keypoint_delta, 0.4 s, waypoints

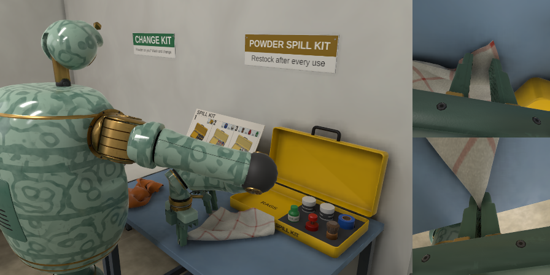R -84 629 899, -1 100 0, 61 0 -79, 3. L 11 629 1093, 19 97 -16, 65 0 76, 23. Base. Camera 653, 0 31 95, 100 2 0

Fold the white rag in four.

R501500500497499504503500497 L505520498501500500501501500 B500500500
